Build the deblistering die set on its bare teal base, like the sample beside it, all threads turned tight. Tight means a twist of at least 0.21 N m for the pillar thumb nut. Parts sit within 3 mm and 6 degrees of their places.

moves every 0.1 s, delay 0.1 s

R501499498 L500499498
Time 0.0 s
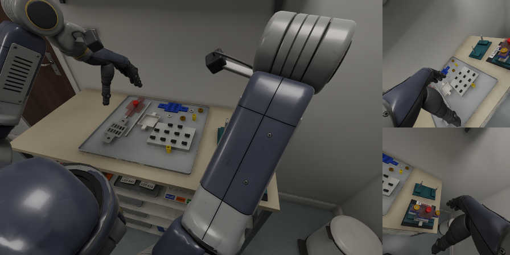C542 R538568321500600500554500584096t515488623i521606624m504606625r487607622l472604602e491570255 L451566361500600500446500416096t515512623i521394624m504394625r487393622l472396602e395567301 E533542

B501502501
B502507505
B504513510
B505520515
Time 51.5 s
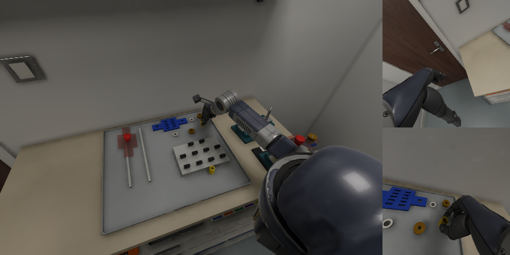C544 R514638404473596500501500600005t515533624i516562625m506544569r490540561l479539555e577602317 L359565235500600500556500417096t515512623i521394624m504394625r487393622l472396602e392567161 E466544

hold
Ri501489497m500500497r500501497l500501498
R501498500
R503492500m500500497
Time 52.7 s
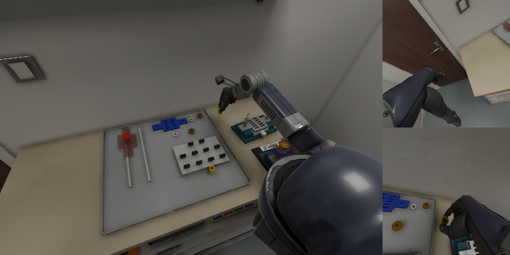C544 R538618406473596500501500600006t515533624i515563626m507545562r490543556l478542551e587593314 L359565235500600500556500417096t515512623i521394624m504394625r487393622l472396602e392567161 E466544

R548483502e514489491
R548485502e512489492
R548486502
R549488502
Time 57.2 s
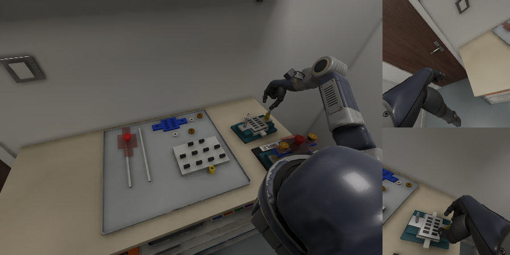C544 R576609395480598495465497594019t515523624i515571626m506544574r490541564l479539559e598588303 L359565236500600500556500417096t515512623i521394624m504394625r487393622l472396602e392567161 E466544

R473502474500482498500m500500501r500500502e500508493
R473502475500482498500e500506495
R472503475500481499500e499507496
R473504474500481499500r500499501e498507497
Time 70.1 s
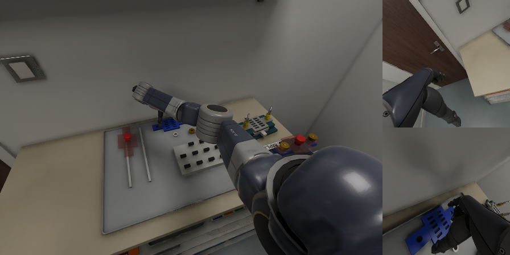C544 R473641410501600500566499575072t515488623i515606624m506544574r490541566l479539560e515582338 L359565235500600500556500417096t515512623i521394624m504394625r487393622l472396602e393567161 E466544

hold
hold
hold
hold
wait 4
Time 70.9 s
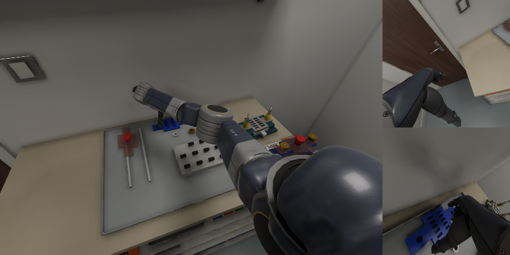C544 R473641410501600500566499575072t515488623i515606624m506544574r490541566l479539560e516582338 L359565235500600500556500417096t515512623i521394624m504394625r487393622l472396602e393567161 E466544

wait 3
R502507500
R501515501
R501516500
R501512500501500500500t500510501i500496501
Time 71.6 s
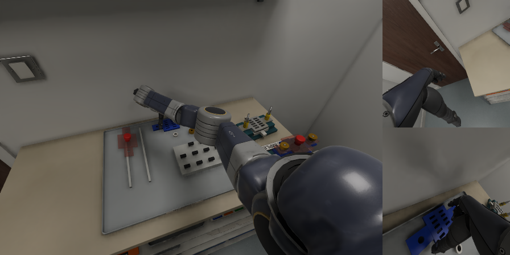C544 R473645410501600500566500575072t515488623i515606624m506544574r490541566l479539560e514584337 L359565235500600500556500417096t515512623i521394624m504394625r487393622l472396602e393567161 E466544

R502507500t500511502i500489502
R502502499i500491501
Rt500504501i500497501
Rt500512502i500492502m500500499r500500499l500500499
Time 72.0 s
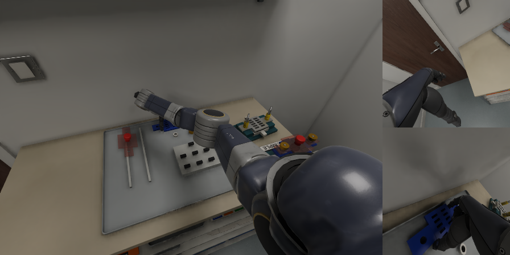C544 R473647410501600501566499575062t516494624i515600625m506544574r490541566l479539560e514585337 L359565235500600500556500417096t515512623i521394624m504394625r487393622l472396602e393567161 E466544

Rt500520502i500484503m500500497r500500497l501500497
R501499500t500525501i501477503
R501495500500499500500m500500497r500500497l501501497
R502490500m500500497r500500497l501501497e503493503
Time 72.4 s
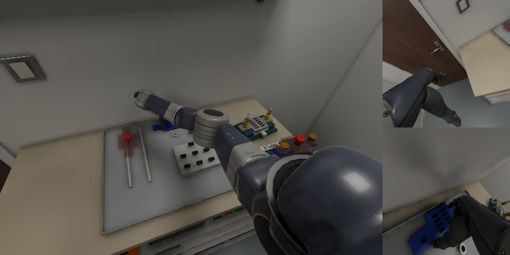C544 R473646410501600501566499575058t515498625i516599625m506544571r490541562l479539556e514584337 L359565235500600500556500417096t515512623i521394624m504394625r487393622l472396602e393567161 E466544

R502486499m500500497
R502486499m500500497r500500497l500500498
R501490499t501521501m500500497r500500497l500500498
hold
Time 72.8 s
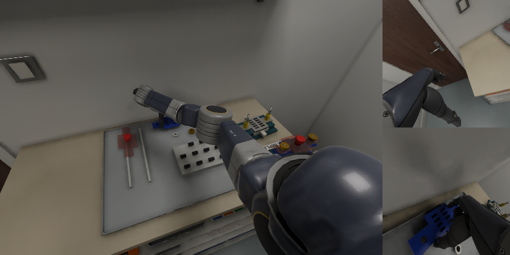C544 R474642411501600501566499575058t515498625i516600625m506544567r490540559l479540554e516582338 L359565235500600500556500417096t515512623i521394624m504394625r487393622l472396602e393567161 E466544

Rm500500497r500501497l500501498
hold
R502498499
R507492498m500501498r499501499l500501499
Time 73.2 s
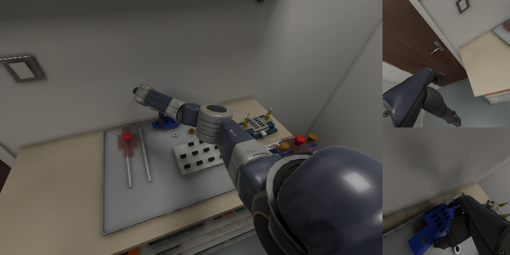C544 R474642410501600501566499575059t515498625i516599626m506544564r490541557l479541552e516582338 L359565235500600500556500417096t515512623i521394624m504394625r487393622l472396602e393567161 E466544

R514485498
R526479498
R538477497500499500500
R547476495
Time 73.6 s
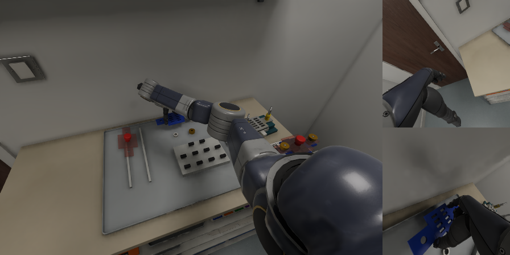C544 R484634410501600501565498576059t515498625i516599626m506545563r490542556l478541551e530582341 L359565235500600500556500417096t515512623i521394624m504394625r487393622l472396602e393567161 E466544

R550477495500498501500e553498501
R551477495e551495498
R552478495499499500500e547495494
R552480495499498499500e544495491
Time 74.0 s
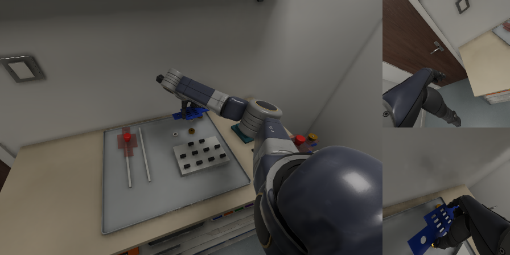C544 R508623407500600501563499577059t515498625i516599626m506545563r490542556l478541551e552580340 L359565235500600500556500417096t515512623i521394624m504394625r487393622l472396602e393567161 E466544

R552480495e543494488
R553481495500499500500e541496485
R553482495500499500500e540496482
R553484494500498500500e537496481
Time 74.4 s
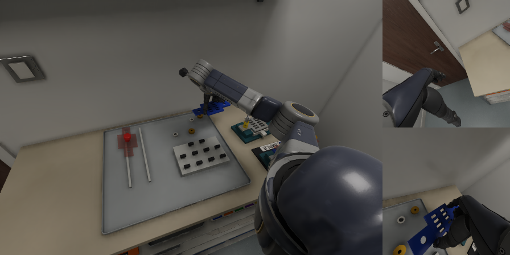C544 R531616405501600501561499579059t515498625i516599626m506545563r490542556l478541551e571578333 L359565235500600500556500417096t515512623i521394624m504394625r487393622l472396602e393567161 E466544

R553484494e535496479
R553485495500499500500t502522501i500478502r500501499e532497477
R554487495500499500500e529496477
R554490495500499500500e527499475
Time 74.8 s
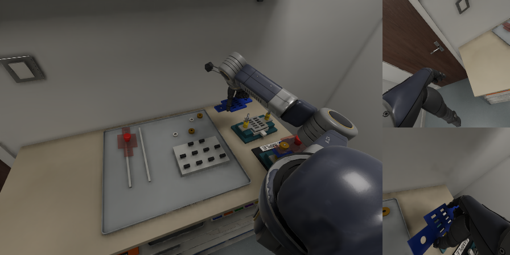C544 R551611404500600501560499580059t516497625i515598626m506545563r490543556l478541551e586577323 L359565235500600500556500417096t515512623i521394624m504394625r487393622l472396602e392567161 E466544

R554493494500498500500e525500474
R550501495e521502475
R542508495500499500500
R526513497
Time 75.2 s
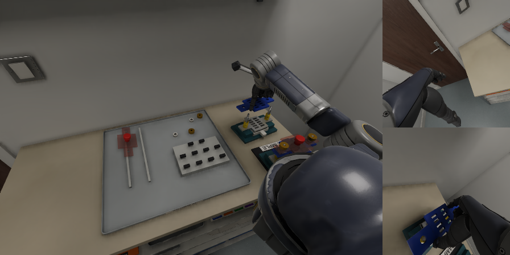C544 R573611402500600501558499581059t516497625i515598626m506545563r490543556l478541551e595578312 L359565235500600500556500417096t515512623i521394624m504394625r487393622l472396602e392567161 E466544

R512515498
R503510499
hold
hold
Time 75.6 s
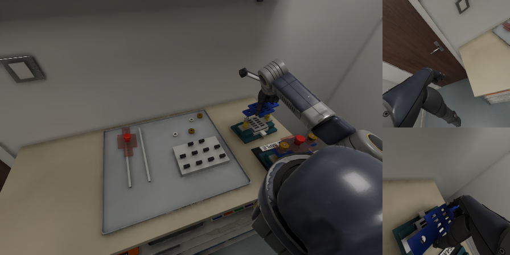C544 R576616402500600501558499581059t516497625i515598626m506545563r490543556l478541551e596581310 L359565236500600500556500417096t515512623i521394624m504394625r487393622l472396602e392567161 E466544

hold
hold
Rt500523501
R500498499
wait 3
R500501499501501500500
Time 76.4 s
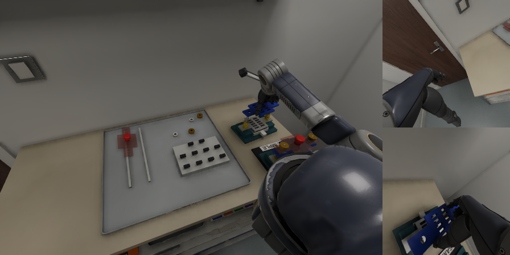C544 R576616402500600501558499581059t516497625i515598626m506545563r490543556l478541551e595581310 L359565235500600500556500417096t515512623i521394624m504394625r487393622l472396602e392567161 E466544

R499503499501502500500
R499506499
R499509499
R500511498
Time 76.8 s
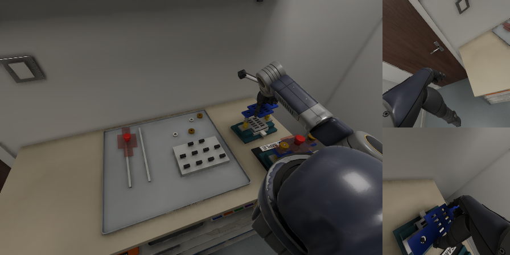C544 R575619402500600502559499580059t516497625i515598626m506545563r490543556l478541551e595583310 L359565235500600500556500417096t515512623i521394624m504394625r487393622l472396602e392567161 E466544

R501511498
R501513499e500504498
R501514499
R500512499
